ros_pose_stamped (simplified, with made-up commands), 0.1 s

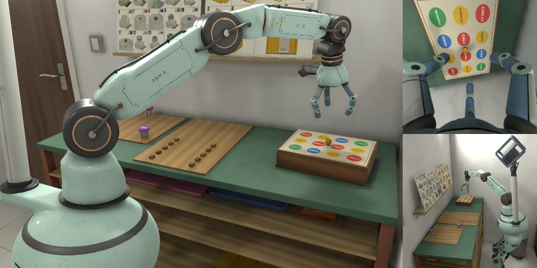R 525 -460 187, 16 -5 -99, 75 -64 16, 84, tips 0 -50 146, 43 25 147, -43 25 146. Base. Camera -564 -574 535, 82 43 -37, 45 -89 -5
pose: {position: {x: 0.5247, y: -0.4595, z: 0.1874}, orientation: {x: 0.903, y: 0.421, z: 0.062, w: 0.058}}
gripper: {position: 0.0835}
thumb: {thumb_x: 0.0000, thumb_y: -0.0501, thumb_z: 0.1465}
index: {index_x: 0.0430, index_y: 0.0249, index_z: 0.1467}
middle: {middle_x: -0.0428, middle_y: 0.0249, middle_z: 0.1463}
base: {forward: 0.0000, left: 0.0000, turn_left: 0.000}

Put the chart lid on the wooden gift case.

finished: true
